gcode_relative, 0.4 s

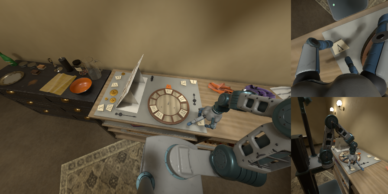R 340 -191 889, 0 1 -100, 90 43 1, 59, tips 0 -39 157, 124 0 138, 0 39 157, -124 0 138. Base. Head 10 55. Camera 11 175 1556, 57 10 -82, 17 -99 0

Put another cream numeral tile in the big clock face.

G91 G1 X0.8 Y-1.5 Z-31.7 A-0.3 B0.4 C-0.6 S58.9
